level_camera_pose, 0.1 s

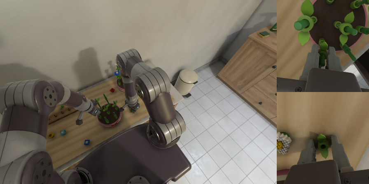R -41 857 370, 0 100 0, 77 -1 -63, 32. L -261 726 298, 8 98 16, 87 0 -48, 18. Base. Camera 882, 0 85 52, 100 0 0
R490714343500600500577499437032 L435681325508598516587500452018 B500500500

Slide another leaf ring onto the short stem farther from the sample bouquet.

R490714343500600500577499437004 L435682325508598515587500451033
